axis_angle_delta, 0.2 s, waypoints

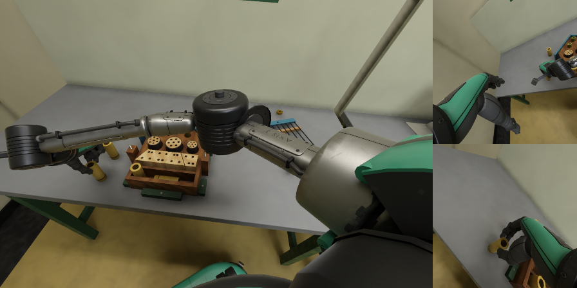R 533 132 76, 0 0 -100, 97 -25 0, 23, tips 15 29 124, 23 67 125, 6 67 125, -10 40 59, -21 40 54. L 410 331 396, 0 0 -100, -99 16 0, 96, tips 15 12 123, 21 -106 124, 4 -106 125, -13 -107 122, -28 -104 102. Base. Head -28 43. Camera 114 -39 505, 58 -34 -74, -46 -88 4

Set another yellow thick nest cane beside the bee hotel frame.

right gripper: 0.8; thumb: 0.0 0.8 -0.2; index: -0.1 -0.6 -0.2; middle: 0.0 -0.5 -0.2; ring: 0.0 0.1 -0.2; little: 0.0 0.0 -0.1
base: 0.0 0.0 0.0
